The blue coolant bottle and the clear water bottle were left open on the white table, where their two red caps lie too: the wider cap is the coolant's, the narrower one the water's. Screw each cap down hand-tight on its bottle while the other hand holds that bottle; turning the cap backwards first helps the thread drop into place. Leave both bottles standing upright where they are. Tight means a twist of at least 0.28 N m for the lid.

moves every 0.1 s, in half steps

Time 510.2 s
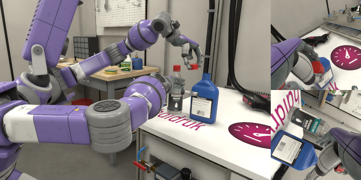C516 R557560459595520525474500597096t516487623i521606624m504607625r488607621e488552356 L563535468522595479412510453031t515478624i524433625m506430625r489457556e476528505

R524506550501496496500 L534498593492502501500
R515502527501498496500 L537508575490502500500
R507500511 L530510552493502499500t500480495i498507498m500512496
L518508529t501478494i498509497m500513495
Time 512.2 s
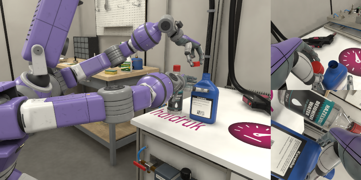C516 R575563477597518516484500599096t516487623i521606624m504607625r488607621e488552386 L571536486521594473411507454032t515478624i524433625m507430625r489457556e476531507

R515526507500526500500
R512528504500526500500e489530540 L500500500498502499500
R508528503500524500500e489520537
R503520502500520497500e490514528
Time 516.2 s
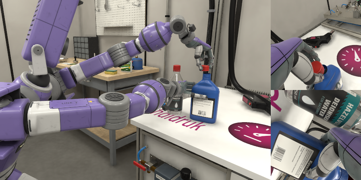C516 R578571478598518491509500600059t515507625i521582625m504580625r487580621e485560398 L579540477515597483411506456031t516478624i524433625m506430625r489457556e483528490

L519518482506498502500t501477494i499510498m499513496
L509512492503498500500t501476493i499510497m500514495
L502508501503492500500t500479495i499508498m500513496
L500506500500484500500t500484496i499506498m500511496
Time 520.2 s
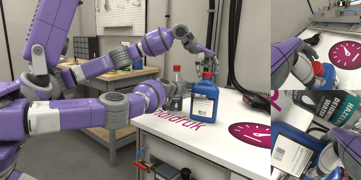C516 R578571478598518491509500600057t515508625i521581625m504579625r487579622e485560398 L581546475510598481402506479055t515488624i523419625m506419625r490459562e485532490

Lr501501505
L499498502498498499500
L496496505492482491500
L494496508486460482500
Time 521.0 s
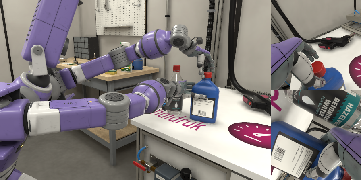C516 R578571478598518491509500600057t515508625i521581625m504579625r487579622e485560398 L581546476532595502435524428055t515489624i523419625m507419625r490459566e484531492

L498498499512466502500t500494500i500505500m500505500
Lm500505500
Lt500495500i500505500m500505500
Lt500496500i500504500m500505500
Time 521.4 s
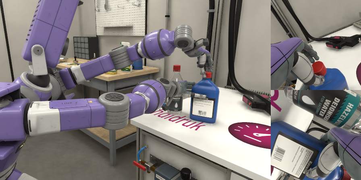C516 R578571478598518491509500600057t515508625i521581625m504579625r487579622e485560398 L580545476531595508442526423043t515483624i523425625m507425625r490459566e486530484

Lt500496500i500504500m500505500
Lt500496500i500504500m500505500
Lt500501500i500504500m500505500
Li500504500m500505500
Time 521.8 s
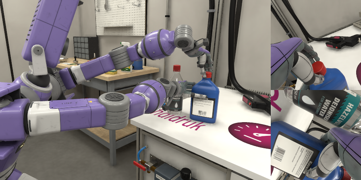C516 R578571478598518491509500600057t515508625i521581625m504579625r487579622e485560398 L580545476531595508442526423037t515482624i524429625m507430626r490459566e486530484

Lt500493499i500502500m500503499
Lt501478495i499507498m499507497r500500498
Lt503466490i499513496m499512494r500500497
L500500500500504500500t503466489i498515496m499515494
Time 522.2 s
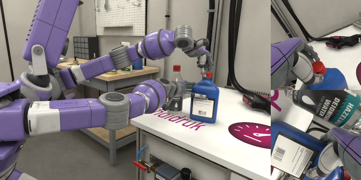C516 R578571478598518492509500600057t514508625i521581625m504579625r487579622e485560398 L580546476531595508441525423033t515478624i524430625m506431625r490459563e486530484

L500498500503522502500t503467489i498517496m500517494r500500497
L502498501508544506500r500500497
L502500501514570511500i498517495
L503500500520590513500t503467489r500500497
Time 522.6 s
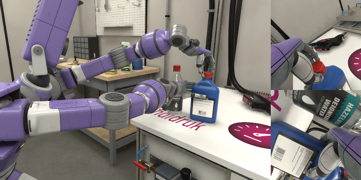C516 R578571478598518491509500600057t515508625i521581625m504579625r487579622e485560398 L580546476526596504415525454032t516478624i524430625m506431626r490459560e483531493

L503500500525598510500e479512555
L501500498528598504500m499516493r500499497
L500500497527598498500
L498500499525596494500
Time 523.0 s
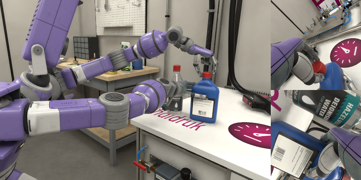C516 R578570478598518491509500600057t515508625i521580625m504579625r487579622e485560398 L580546476526596504407524527032t516478624i523431625m505431626r490458557e481535501

L500500500520580491500t501467489r499499499
L500500500515560491500t500473492i499512497m500514494
L500500500508534493500t500489498i500505499m500505498r500500499
L501500498504514495500t500501500i500499500m500499500r501501501
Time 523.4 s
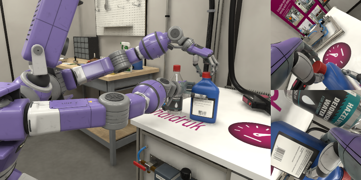C516 R578570478598518491509500600057t515508625i521580625m504579625r487579622e485560398 L580546476532595502424524560034t516479624i524430625m505431626r490458556e482537499

Rt500537492m501487497r500494499 Lt500501500i500499500m500499500
L500500500t500501500i499498500m500498500
Lt500501500i500497500m500498500
L500500500t500503499i500495500m500494499r500500501
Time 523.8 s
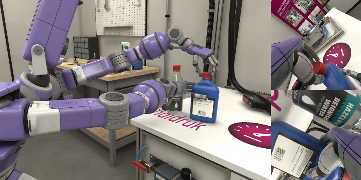C516 R578571478598518491509500600057t514508624i521580625m504579625r487578622e485560398 L580546476532595502425525561039t516482624i523428625m505428626r491459557e482537500

Lt499509499i500490500m500489499r500501504
Lt499508500m501491499r500501506
Lt499505501r499501506
Lt500501501r499500504
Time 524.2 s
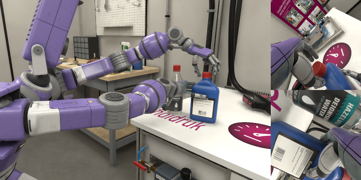C516 R578571478598518491509500600057t514508624i521580625m504579625r487578622e485560398 L581546476532595502425525561056t515490624i523419625m506418625r490460564e482537500

Lt500499500r500500503
L500500500500496500500
L500500500495480503500r500500501
L500500500489460507500
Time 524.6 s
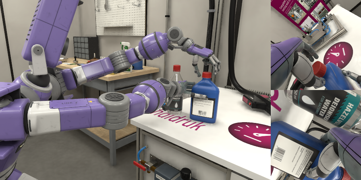C516 R578571478598518491509500600057t514508624i521580625m504579625r487578622e485560398 L581546476530595503418525552055t515488624i523418625m506418625r490460566e482537501

L502498501484436508500e491484511
L502500501479418507500
L500500500475406503500
L501500498472402496500
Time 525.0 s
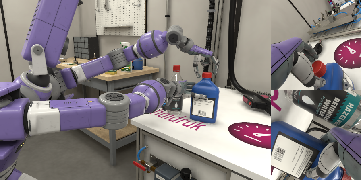C516 R578571478598518491509500600057t514508624i521580625m504579625r487578622e485560398 L581546476525597504404525490055t515489624i523418625m506418625r490460566e481534501

L500498500473400492500e511478457
L498500499476402489500
L498498499483414486500
L498500496489434489500t500498500i500502500m500501500
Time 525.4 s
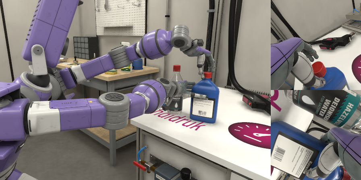C516 R578571478598518491509500600057t514508624i521580625m504579625r487578622e485560398 L581545476530595506433526431055t515489624i523418625m506418625r490460566e484530490

L498502499495462493500t500495500i500505500m500505500
L498502499
Lt500495500i500505500m500505500
Lt500496500i500504500m500505500
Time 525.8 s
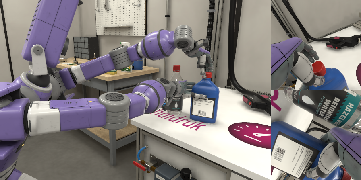C516 R578571478598518491509500600057t514508624i521580625m504579625r487578622e485560398 L580546476531595508442526423045t515483624i523424625m506424625r490460566e486530484

Lt500496500i500504500m500505500
Lt500497500i500504500m500505500
Lt499496500i500504500m500505500
Lt499501500i500504500m500505500
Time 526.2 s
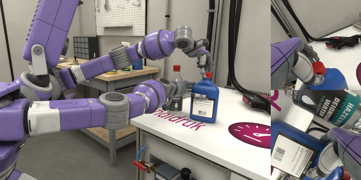C516 R578571478598518491509500600057t514508624i521580625m504579625r487578622e485560398 L580546476531595509442526423037t515481624i523428625m506429625r490460566e486530484

Lt500498500i500501500m500501500
Lt501484497i500506499m500506498r500500498
Lt502471492i499511497m500511495r500500497
Lt503466489i498515496m500515494
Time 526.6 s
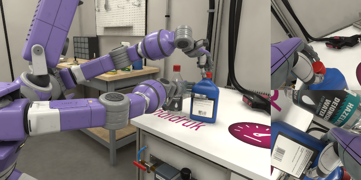C516 R578571478598518492509500600057t514508624i521580625m504579625r487578622e485560398 L580546476531595508442526423034t516478624i524429625m506430625r490460564e486530484

L499500502502516504500i498515496r500500497
L500498503507540508500t502467489i498517495m499517494r500500497
L503500502513566510500e480504564
L503500500518586512500r500500497
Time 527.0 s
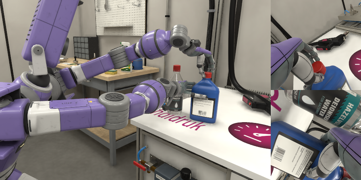C516 R578571478598518491509500600057t514508624i521580625m504579625r487579622e485560398 L581546476527596504417525450033t517478624i523430625m505431625r490460561e483531492

L501500498524596511500
L501500498526600505500r500499497
L500500500526600500500
L500500500527598495500
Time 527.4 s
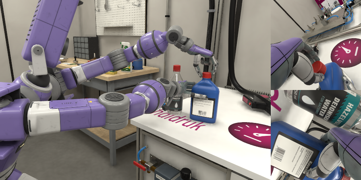C516 R578571478598518491509500600057t514508624i521580625m504579625r487579622e485560398 L580546476526597504406524522033t517478624i523430625m505430626r490459557e481535501

L500500500522582492500t501467489m500517493r500499499
L498500499516566490500
L498500499509540492500
L501500498504516495500i498515496r500499499
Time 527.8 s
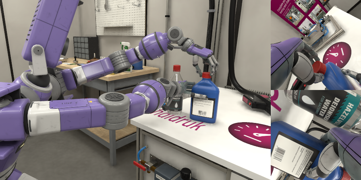C516 R578571478598518491509500600057t514508624i521580625m504579625r487578622e485560398 L580546476532595502424524560033t516478624i523431625m505430626r490458557e482537500

hold
hold
Lt500470491i499514497m500516493
Lt500486497i500506499m500507497
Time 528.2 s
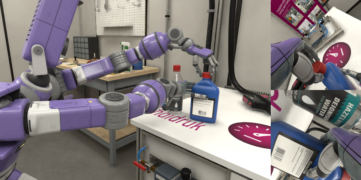C516 R578571478598518491509500600057t514508624i521580625m504579625r487578622e485560398 L580546476532595502424524560033t516478624i524431625m505430626r490457556e482537500

Lt500501500i500499500m500499500
hold
Lt500501500i499498500m500498500
Lt500501500i500498500m500498500
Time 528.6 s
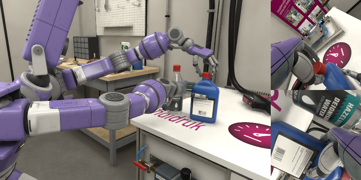C516 R578571478598518491509500600057t514508624i521580625m504579625r487578622e485560398 L581546476532595502424524560038t516482624i523429625m505428626r490457556e482537500

Lt500502500i500496500m500496500
Lt499508500i500490501m500490500r500502504
Lt499509499m501491499r500503506
Lt499506500i500494500r500502508
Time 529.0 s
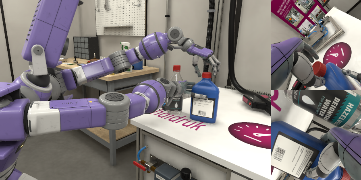C516 R578571478598518491509500600057t514508624i521580625m504579625r487578622e485560398 L581546476532595502424525560055t516489624i523420626m506419626r490460560e482537500

Lt499501500
Lr500500504
hold
L500500500496486502500t500499500i500499500e495490509
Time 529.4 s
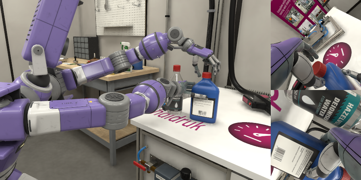C516 R578571478598518491509500600057t514508624i521580625m504579625r487578622e485560398 L581546476532595502423525559056t515489624i523419625m506418625r490460565e482537500

L500500500491464505500
L500498500484440508500
L502500501479420507500
L501500498475408503500
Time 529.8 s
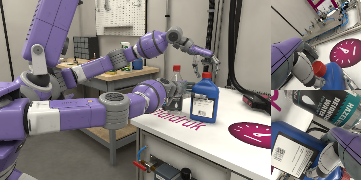C516 R578571478598518491509500600057t514508624i521580625m504579625r487579622e485560398 L581546476526597504404525513056t515489624i523418625m506418625r490460566e480535502

L501500498473402499500
L500498500474402495500
L497500500476402489500e519482444
L497500500483412486500
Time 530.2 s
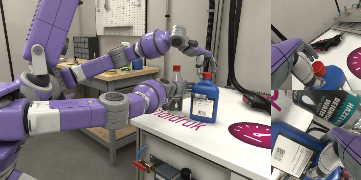C516 R578571478598518491509500600057t514508624i521580625m504579625r487579622e485560398 L581546476529596504422526443056t515489624i523418625m506418625r490460566e483531495

Rt501536493r502494500 L498498499489430489500t500499500
L497500498493456492500t500495500i500505500m500505500
L498502499497482498500
Lt500495500i500505500m500505500
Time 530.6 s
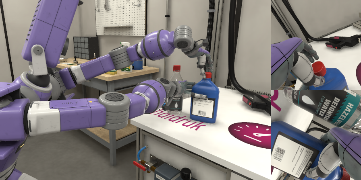C516 R578570478598518491509500600057t515508624i521580625m504579625r488579622e485560398 L580546476531595508442526423047t515485624i523422625m506422625r490460566e485530485

Lt500496500i500505500m500505500
Lt500496500m500505500
Lt500496500i500504500m500505500
Lt500496500i500504500m500505500
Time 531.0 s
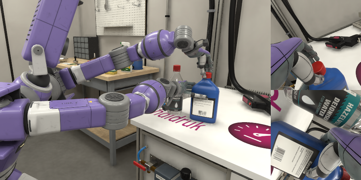C516 R578571478598518492509500600057t515508624i521580625m504579625r488579622e485560398 L580546476531595508441526423038t515481624i523427625m506428625r490460566e485530485

Lt500501500i500504500m500505500
Li500504500m500502500
Lt500491499i500502500m500503499
Lt501477495i499507498m500508497r500499498
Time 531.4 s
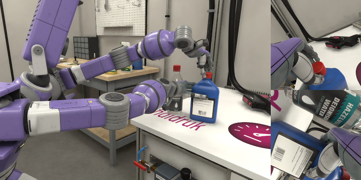C516 R578570478598518492509500600057t515508624i521580625m504579625r488579622e485560398 L580546476531595508441526423036t515480624i523429625m506430625r490460566e485530485

Lt503466489i499513496m499513494r500500497
L500500500502508501500t503466489i498515496m499515494r500500497
L500498500503522502500t503466489i498517496m500517494r500500497
L502498501508542506500t503467489r500500497e484498546
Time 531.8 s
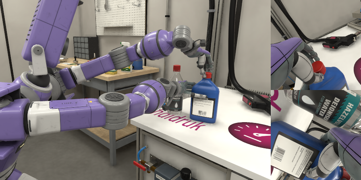C516 R578570478598518492509500600057t515508624i521580625m504579625r488579622e485560398 L580546476530595506433526431033t516477624i523429625m506431625r490460562e485531488

L503498502513558510500i499517495
L502500501517570511500r500499497
L503500500518574509500
L501500498519574505500
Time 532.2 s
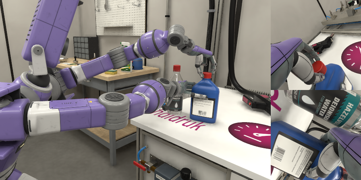C516 R578570478598518491509500600057t515508624i521580625m504579625r488578622e485560398 L580546476524597504406525476032t518478624i524430625m507432625r490459558e482532498

L501500498519574502500t500466488r500499498
L501500498520576501500e491508521
L501500498521576496500t495466488m499515494r500499498
R499500502r500493499 L500500497518564494500
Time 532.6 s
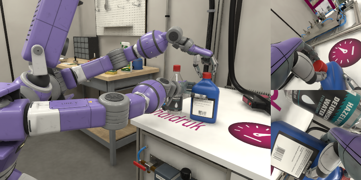C516 R578570477598518490510500600057t515507624i521580625m504579625r488578622e485560398 L580546476527596504408524530031t524477624i524430625m505433625r490458556e480534502

L500500497512548494500t490467488m500514494r500499499
L501500498509530495500
L501500498505514497500t487468488
L500500500t485468488
